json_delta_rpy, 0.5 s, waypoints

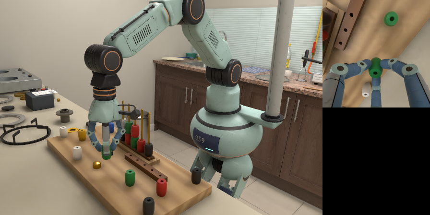R 583 47 109, 0 0 -100, 100 0 0, 22, tips 0 -19 146, 15 8 146, -17 10 146. Base. Camera 908 625 450, -64 -70 -31, -74 67 4

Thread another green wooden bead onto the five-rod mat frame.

{"arm": {"position": {"x": -78.6, "y": -6.9, "z": 87.6}, "rotation": {"roll": 0.0, "pitch": 0.3, "yaw": 0.0}, "grip": 0.05, "thumb": {"thumb_x": 0.0, "thumb_y": 10.4, "thumb_z": -4.2}, "index": {"index_x": -12.8, "index_y": -6.7, "index_z": -7.2}, "middle": {"middle_x": 13.3, "middle_y": -7.3, "middle_z": -6.8}}, "base": {"forward": -0.1, "left": 0.0, "turn_left": 0.0}}
